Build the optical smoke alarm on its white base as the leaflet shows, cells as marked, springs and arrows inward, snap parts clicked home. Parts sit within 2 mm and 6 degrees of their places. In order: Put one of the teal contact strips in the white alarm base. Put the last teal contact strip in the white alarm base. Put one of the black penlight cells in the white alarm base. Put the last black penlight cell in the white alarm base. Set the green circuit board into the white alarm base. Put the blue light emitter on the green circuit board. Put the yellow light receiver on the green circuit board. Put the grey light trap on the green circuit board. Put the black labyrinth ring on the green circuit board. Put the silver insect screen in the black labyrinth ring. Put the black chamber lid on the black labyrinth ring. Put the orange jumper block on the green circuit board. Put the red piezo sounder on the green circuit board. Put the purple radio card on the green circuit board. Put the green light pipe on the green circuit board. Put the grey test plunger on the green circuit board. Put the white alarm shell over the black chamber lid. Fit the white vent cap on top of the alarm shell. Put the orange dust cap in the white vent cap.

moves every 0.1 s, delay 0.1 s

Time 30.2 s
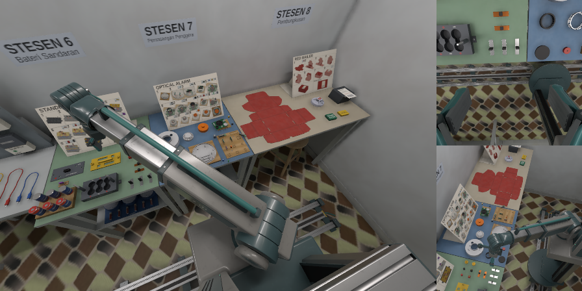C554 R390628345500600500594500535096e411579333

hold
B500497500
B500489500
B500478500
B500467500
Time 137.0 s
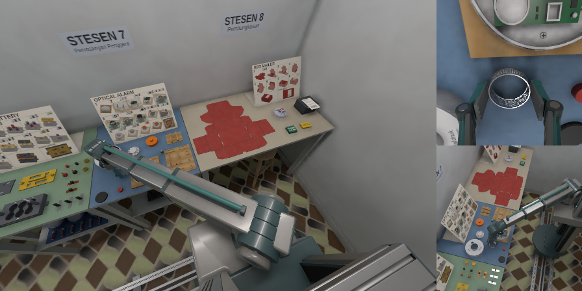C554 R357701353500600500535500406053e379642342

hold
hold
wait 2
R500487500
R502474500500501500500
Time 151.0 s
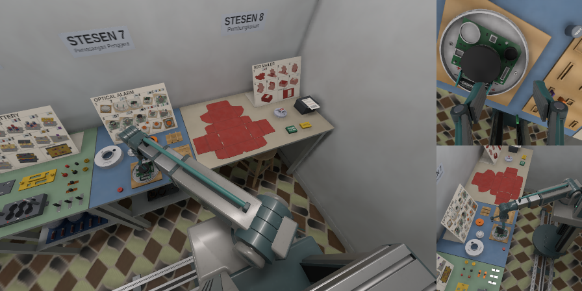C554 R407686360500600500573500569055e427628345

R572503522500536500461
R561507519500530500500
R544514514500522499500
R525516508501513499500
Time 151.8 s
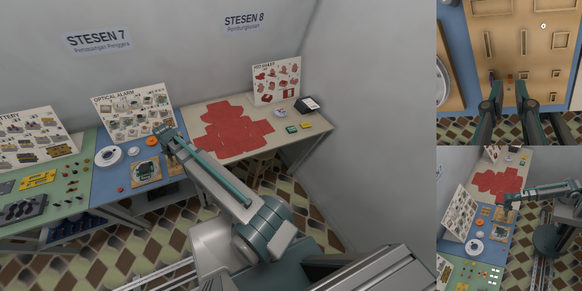C554 R431691368500600500595500533016e449632350

hold
R500500500
hold
R500501500
R500509500
R501517501
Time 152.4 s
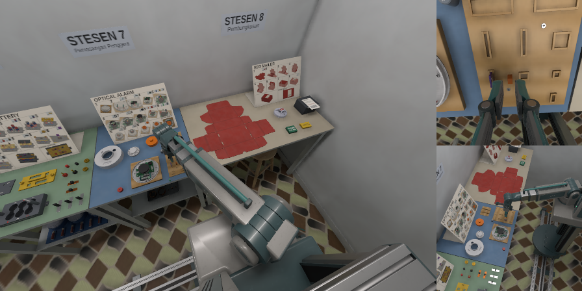C554 R431692368500600500594500533016e449633350

R501521501
R501520501
R500515500
R500510500
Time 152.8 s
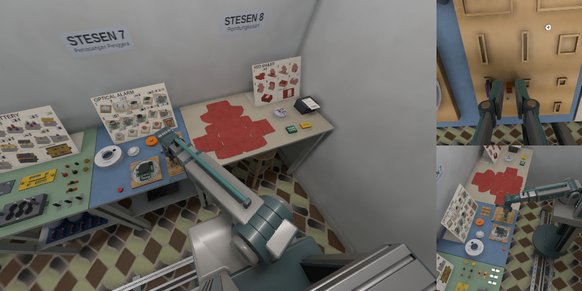C554 R432699368500600500594500533016e449639350

R500505500
hold
hold
R500500500500499500484
hold
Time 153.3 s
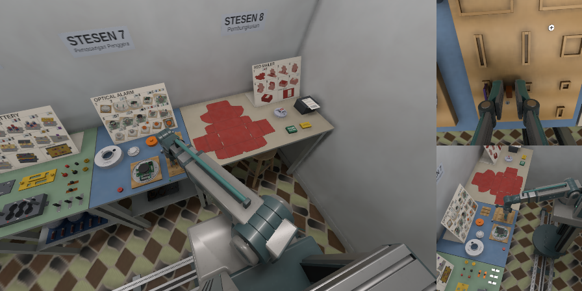C554 R432700368500600500594500533016e449640350

hold
hold
hold
hold
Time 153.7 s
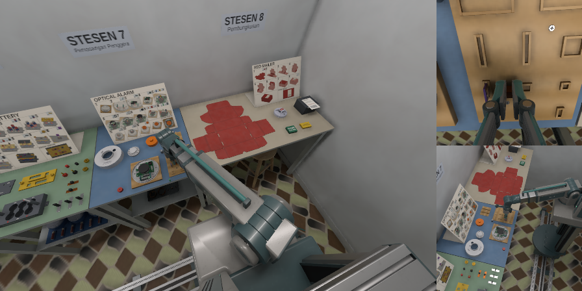C554 R432700368500600500594500534008e449640350

hold
hold
R500485500
R497471499500498500500
R484461494500487500500
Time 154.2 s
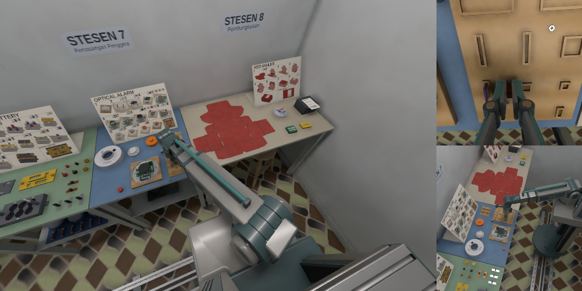C554 R432700368500600500594500534007e449639350

R469463489500473500500
R453474484500459500500
R443485481500451500500
R438493479500447500500
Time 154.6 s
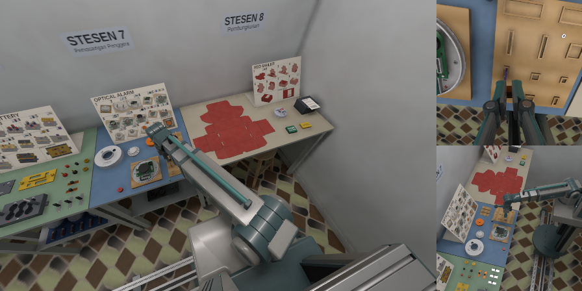C554 R421687364500600500578500562007e437628347

R437496479500446500500
R437496478499445500500
R438497478499445500500
R438500479499446500500
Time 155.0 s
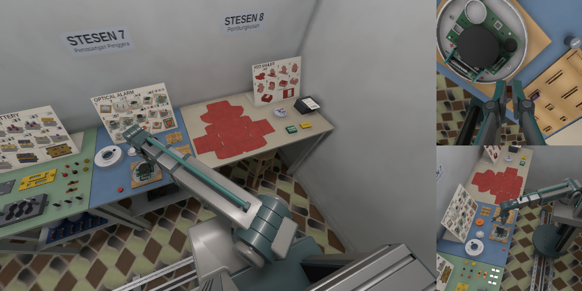C554 R400685357500600500526500597007e417627342

R442505480500449501500
R456513485500461501500
R473520490500475501500
R488520496
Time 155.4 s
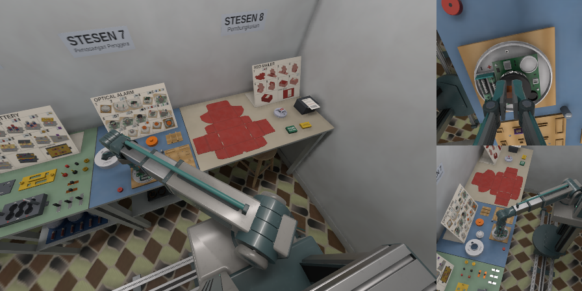C554 R381687351500600500471500596007e402630338

R496516499
R499509500500499500500
R500504500
R500501500
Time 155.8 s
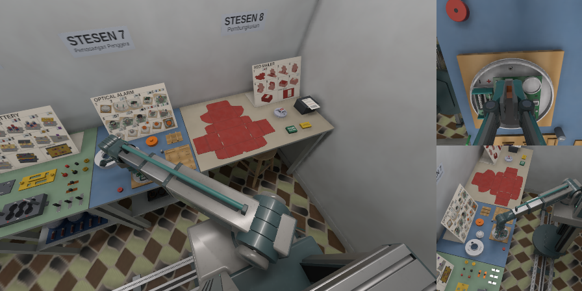C554 R380692350500600500465500594007e401634338

hold
hold
R500503500499500501500
R499505500499500502500
R499506500499500502500
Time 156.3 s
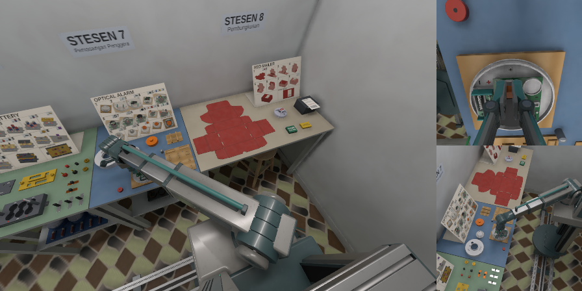C554 R379693350500600500465500594007e401634338

R500506500
R501505500500500500500
R501505500501500498500
hold
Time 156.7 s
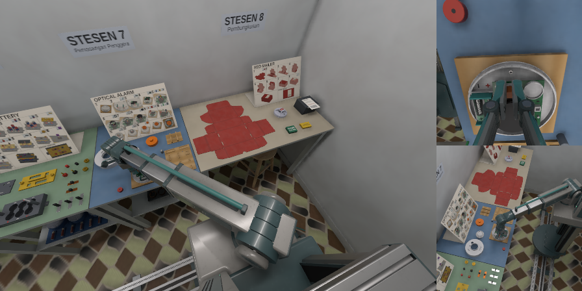C554 R379695350498600499465500594007e402636339

hold
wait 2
R500500500500500500510
R500500500500500500505
hold
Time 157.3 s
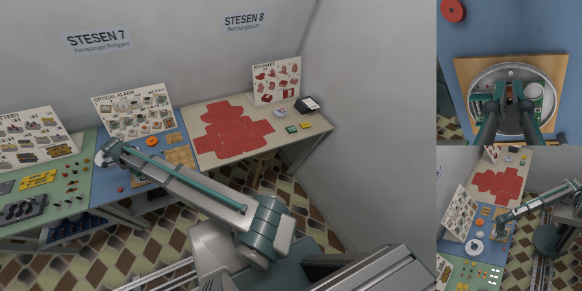C554 R379696350500600500465500594007e401636338

hold
hold
R500500500
R500493500
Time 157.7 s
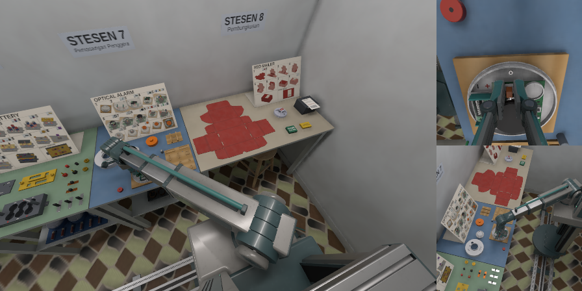C554 R379696350500600500465500594012e401636338

R499481499500501500500
R491474488500510500500
R478478470500526500500
R466489453500540500522
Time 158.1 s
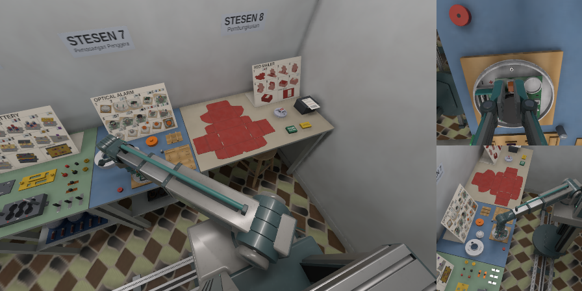C554 R377689346500600500476500597012e399630335

R458499443500549500500
R462508448500545500500
R472517463500534500500
R485519479499520500500
